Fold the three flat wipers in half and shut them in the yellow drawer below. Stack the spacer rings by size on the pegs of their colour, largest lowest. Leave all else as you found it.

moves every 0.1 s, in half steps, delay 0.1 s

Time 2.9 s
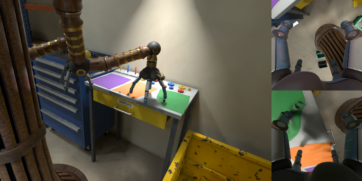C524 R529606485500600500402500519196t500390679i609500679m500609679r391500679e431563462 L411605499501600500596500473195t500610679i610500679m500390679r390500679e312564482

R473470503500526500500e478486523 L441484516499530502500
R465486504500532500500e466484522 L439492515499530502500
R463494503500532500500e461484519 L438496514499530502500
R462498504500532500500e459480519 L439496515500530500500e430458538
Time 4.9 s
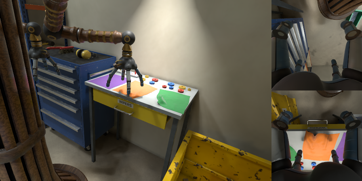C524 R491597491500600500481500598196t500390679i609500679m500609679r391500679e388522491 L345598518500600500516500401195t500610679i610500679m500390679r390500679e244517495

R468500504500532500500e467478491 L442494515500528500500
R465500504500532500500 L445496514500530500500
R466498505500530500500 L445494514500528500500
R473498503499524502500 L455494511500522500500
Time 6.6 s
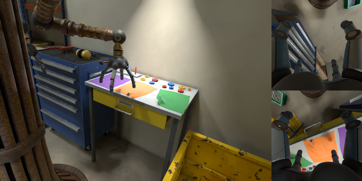C524 R479597493500600499520501598196t500390679i609500679m500609679r391500679e377511490 L325597524500600500480500402195t500610679i610500679m500390679r390500679e231498489

L501498498
hold
B500500498
B500501496
B499501495
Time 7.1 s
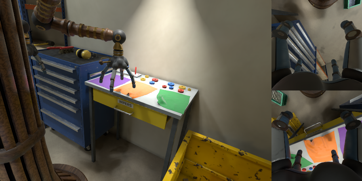C524 R479597493500600499520501598196t500390679i609500679m500609679r391500679e377511490 L325597524500600500480500402195t500610679i610500679m500390679r390500679e231498490

B499502493
B499502491
B500502489
B499502488
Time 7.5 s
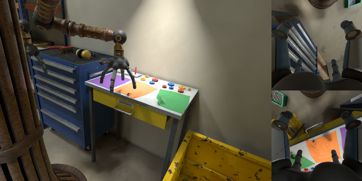C524 R481596490500600499523501597196t500390679i609500679m500609679r391500679e378511490 L327597525500600500477500403195t500610679i610500679m500390679r390500679e232498493

B499503487
B499503486
B499503485
B499504484
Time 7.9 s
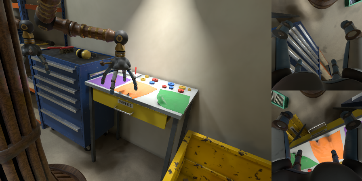C524 R483597486500600499527501596196t500390679i609500679m500609679r391500679e380511490 L331597527500600500473500404195t500610679i610500679m500390679r390500679e234498498

B499504483
B499503483
B499503483
B499504483
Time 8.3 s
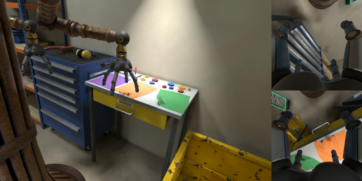C524 R485597480500600499531500595196t500390679i609500679m500609679r391500679e383511489 L336597529500600500468500405195t500610679i610500679m500390679r390500679e238498505

B498504483
B498503483
B499503484
B499504485
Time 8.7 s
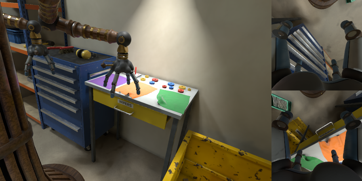C524 R487596474500600499536500593196t500390679i609500679m500609679r391500679e386511489 L341597531500600500464500407195t500610679i610500679m500390679r390500679e242498512

B499503486
B499502487
B500502489
B500503490
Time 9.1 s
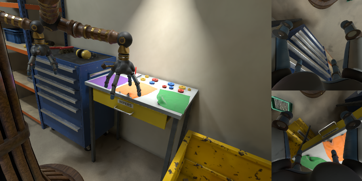C524 R489597469500600499540501592196t500390679i609500679m500609679r391500679e388511488 L345597532500600500460500408195t500610679i610500679m500390679r390500679e245498518

B499502492
B499501494
B500501496
B500501497
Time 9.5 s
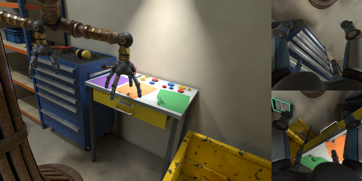C524 R490596467500600499542500591196t500390679i609500679m500609679r391500679e389511488 L347597533500600500458500409195t500610679i610500679m500390679r390500679e247498521

hold
hold
hold
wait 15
E510499
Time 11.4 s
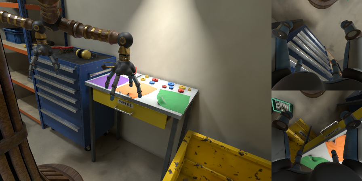C524 R490597466500600499543501590196t500390679i609500679m500609679r391500679e390511488 L347597533500600500457500410195t500610679i610500679m500390679r390500679e247498522

E535496
E567492
E591490
E599489
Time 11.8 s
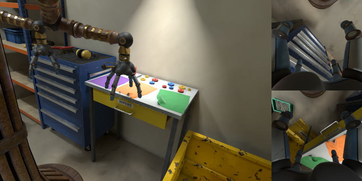C524 R490597466500600499543501590196t500390679i609500679m500609679r391500679e390511488 L347597533500600500457500410195t500610679i610500679m500390679r390500679e247498522

E585491
E555494
hold
hold
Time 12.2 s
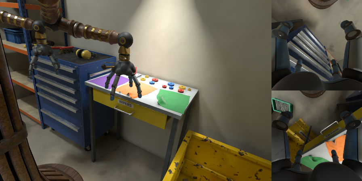C524 R490597466500600499543501590196t500390679i609500679m500609679r391500679e390511488 L347597533500600500457500410195t500610679i610500679m500390679r390500679e247498522

hold
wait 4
Ri506500498r494500498
Ri516500493r484500493
Ri524500488r476500488
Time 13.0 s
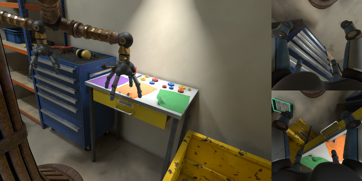C524 R490597466500600499543501590196t500390679i611500679m500609679r389500679e390511488 L347597533500600500457500410195t500610679i610500679m500390679r390500679e247498522

Ri528500482r472500482
Ri519500487r481500487
Ri513500490r487500490
hold
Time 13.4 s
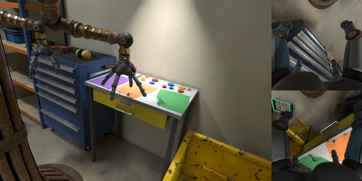C524 R490597466500600499543501590196t500390679i640500662m500609679r360500662e390511488 L347597533500600500457500410195t500610679i610500679m500390679r390500679e247498522

hold
R496512495503502498500t500503500m500497500
R491526492508504497500t500508500m500492500
R486540488511506494500t500512500m500488500
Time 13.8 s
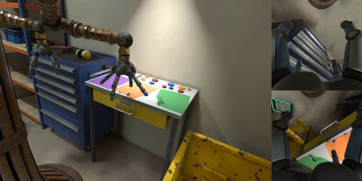C524 R489598466501600500543499590196t500391679i646500657m500609679r354500657e389512487 L347597533500600500457500410195t500610679i610500679m500390679r390500679e247498522

R482550489514506492500t500510500m500489500
R480556487517508492500t500507500m500489500
R480556487517508492500t500505500m500489500
R480556487516508491500t500505500m500489500e475512476
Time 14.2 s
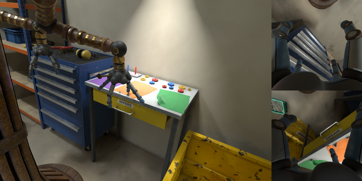C524 R486608465506599510547488587170t500404679i646500657m500594679r354500657e384515483 L347596533500600500457500410195t500610679i610500679m500390679r390500679e247498522

R480554487514508492500t500506500m500489500e476510478
R483544490512506493500t500508500m500489500e480512480
R488532491509504496500t500508500m500489500e486510485
R495516494t500508500m500489500
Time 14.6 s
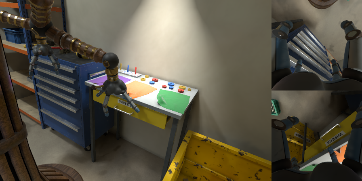C524 R482620463513597520551476583149t500412679i646500657m500580679r354500657e379519478 L347597533500600500457500410195t500610679i610500679m500390679r390500679e248498522

R499504496502500499500t500508500m500489500
Rt500508500m500488500
Rt500508500m500488500
Rt500508500m500488500
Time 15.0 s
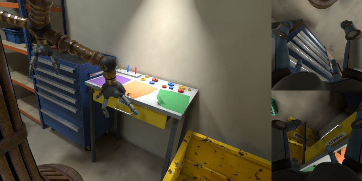C524 R481622462514597522551474582124t500423679i646500657m500567679r354500657e378520476 L347597533500600500457500410195t500610679i610500679m500390679r390500679e248498522

Rt500510500m500488500e493506490
Rt500511500m500487500e480524467
R502500499t500512500m500487500e473538450
Rt500512500m500487500e472542443
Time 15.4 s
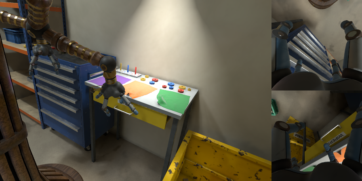C524 R481622462514597522552474582097t500435679i646500657m500552679r354500657e376522473 L347597533500600500457500410195t500610679i610500679m500390679r390500679e248498522

Rt500513500m500487500e476542441
Rt500513499m500488499e480542440
R500500497t500513499m500493499e483542438
Rt500513500m500495500e486540438
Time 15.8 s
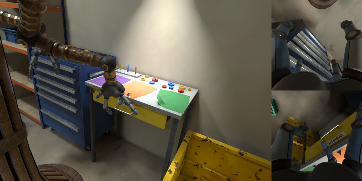C524 R481622463514597521552474582066t500451679i646500657m500536679r354500657e371532460 L347596533500600500457500410195t500610679i610500679m500390679r390500679e248498522

Rt500511500m500498500e490538437
Rt500501500i499500500m500495499r501500500e493538438
Rt500507496i497500503m500486494r503500503e498538437
Rt500504500i500500499m500501500r500500499e499536436
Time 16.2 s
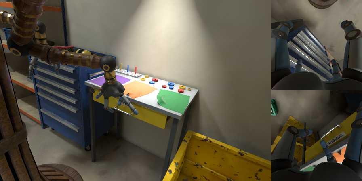C524 R481622463514597521552474582048t500464679i646500658m500532679r354500658e369540446 L347596533500600500457500410195t500610679i610500679m500390679r390500679e248498522

Rt500506499i498500501m500495498r502500501e502534436
Rt500508497i495500504m500491495r505500504e506534438
Rt500498501i504500496m500504502r496500496e509532438
Rt500497503i505500496m500509504r495500496e512530439
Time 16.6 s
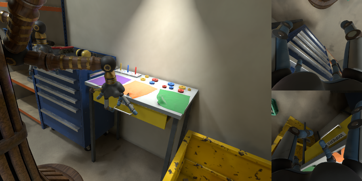C524 R481622462514597521552474582032t500471676i639500664m500523675r361500664e369548432 L347597533500600500457500410195t500610679i610500679m500390679r390500679e248498522

Rt500496503e513528440
Ri505500496r495500496e516528441
Ri504500496r496500496e518526444
Re514516462
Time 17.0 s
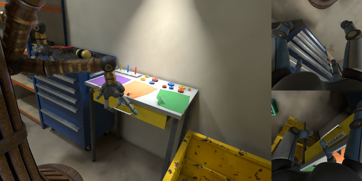C524 R481622462514597521552474582044t500468679i643500660m500531679r357500660e371554419 L347597533500600500457500410195t500610679i610500679m500390679r390500679e248498522

Ri503500497r497500497
Ri505500496r495500496
hold
Ri503500497r497500497
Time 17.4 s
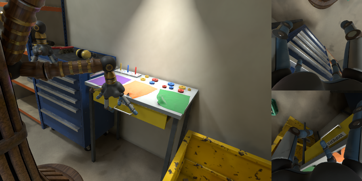C524 R481622462514597522552474582044t500468679i643500660m500532679r357500660e373556414 L347597533500600500457500410195t500610679i610500679m500390679r390500679e248498522

hold
hold
R503498500
R506494505502500499500
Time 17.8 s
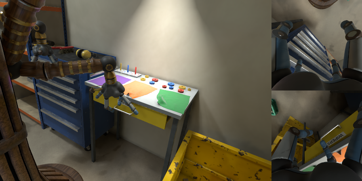C524 R481622462514597522552474582044t500468679i646500657m500532679r354500657e373556414 L347596533500600500457500410195t500610679i610500679m500390679r390500679e248498522

R511492512503500498500
R516488518506500498500
R520484523506498498500
R523478528506498495500
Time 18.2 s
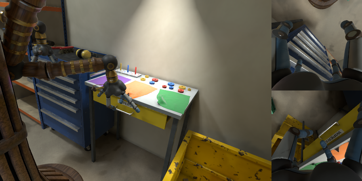C524 R484620466515596524551471581044t500468679i646500657m500532679r354500657e375557415 L347597533500600500457500410195t500610679i610500679m500390679r390500679e248498522

R528474534508498494500e519508518
R533470538508498494500e522508523
R536466541508498494500e527510520
R538462544508498491500e528512517
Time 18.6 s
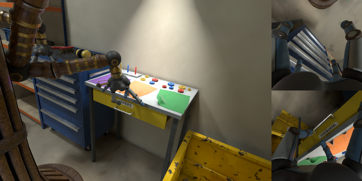C524 R490614475519594529548465580044t500468679i646500657m500532679r354500657e379559418 L347596533500600500457500410195t500610679i610500679m500390679r390500679e248498522

R542460546510498490500e530512517
R543454548512496489500e535512516
R545450546512496489500e538514517
R545448546512496489500e542514516
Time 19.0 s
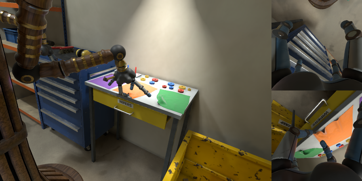C524 R500604486525590536544457579044t500468679i646500657m500532679r354500657e387562422 L347597533500600500457500410195t500610679i610500679m500390679r390500679e248498522

R546446548510494487500e545514514
R545444546509492486500e546514511
R544442545511492484500e546514508
R542442543511492484500e548514507
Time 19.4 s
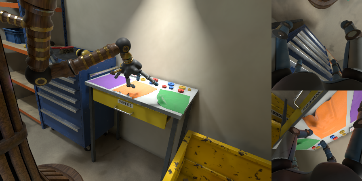C524 R510592497531585542536448578044t500468679i646500657m500532679r354500657e398565425 L347597533500600500457500410195t500610679i610500679m500390679r390500679e248498522

R537442540509492486500e550512503
R535446536508492487500e552512499
R531450534506490485500
R526454531504490485500
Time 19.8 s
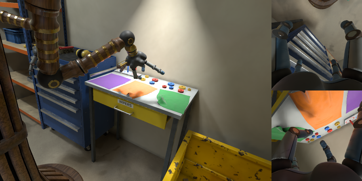C524 R518580506537580548525442577044t500468679i646500657m500532679r354500657e409568426 L347596533500600500457500410195t500610679i610500679m500390679r390500679e247498522

R520458527504490485500e551512484
R515466524502488486500e553514478
R510474520500488487500e551512474
R506482515499488488500e550510470
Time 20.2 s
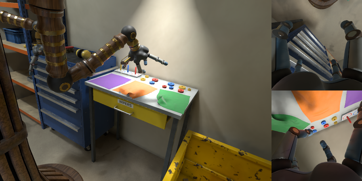C524 R522571513540576551512440579044t500468679i646500657m500532679r354500657e421571423 L347597533500600500457500410195t500610679i610500679m500390679r390500679e247498522

R500492513497486490500e548510464
R493500508496486491500e546510461
R488508501494488492500e542508459
R483518498492488493500e535506456
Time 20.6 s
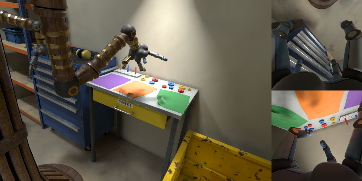C524 R521570516541575552500443582044t500468679i646500657m500532679r354500657e431573416 L347597533500600500457500410195t500610679i610500679m500390679r390500679e247498522

R478528494492486496500e532504456
R474534489490486497500e526502455
R475540484490490500500e520502457
R473542480491492502500e513500460
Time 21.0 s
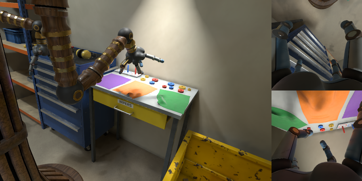C524 R516577515539577550491449586044t500468679i646500657m500532679r354500657e439575405 L347596533500600500457500410195t500610679i610500679m500390679r390500679e247498522

R476548471491496504500e509500456
R476548465494500505500e505500454
R488534467498504507500e500500463
R500522470500510507500e498500474
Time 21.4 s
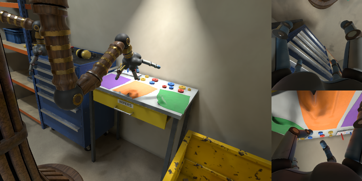C524 R511586509537580547491453588044t500468679i646500657m500532679r354500657e441575394 L347597533500600500457500410195t500610679i610500679m500390679r390500679e247498522

R507516472505514506500e496498478
R511512472506518505500e492500479
R516506471508520507500e492500483
R517504472509520506500e494500485
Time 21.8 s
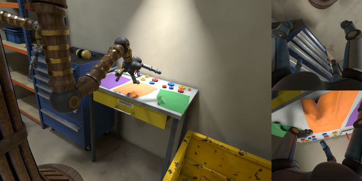C524 R513589503539580545504450586044t500468679i646500657m500532679r354500657e440574388 L347597533500600500457500410195t500610679i610500679m500390679r390500679e247498522

R519500476511520504500e492498486
R520498477511520504500e492498489
R518498477509520506500e491498492
R516498478509518506500e491500492
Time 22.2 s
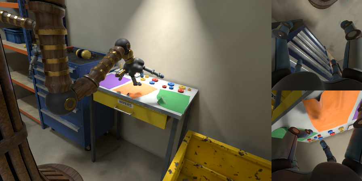C524 R517590498543579545519444581044t500468679i646500657m500532679r354500657e438574384 L347596533500600500457500410195t500610679i610500679m500390679r390500679e247498522

R516498481511516504500e491500492
R514498482510514503500
R512496483507514502500
R509498486507512502500
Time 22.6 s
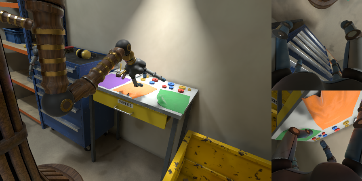C524 R520589494546577545530439573044t500468679i646500657m500532679r354500657e437574381 L347597533500600500457500410195t500610679i610500679m500390679r390500679e247498522

R509500488507510502500
R507500490504508502500
R506498491504506502500e491500504
R504498492
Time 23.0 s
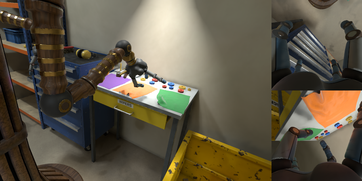C524 R522589492547576545537437568044t500468679i646500657m500532679r354500657e436574379 L347596533500600500457500410195t500610679i610500679m500390679r390500679e247498522

hold
hold
R492506489503500500500
R477516480506500501500
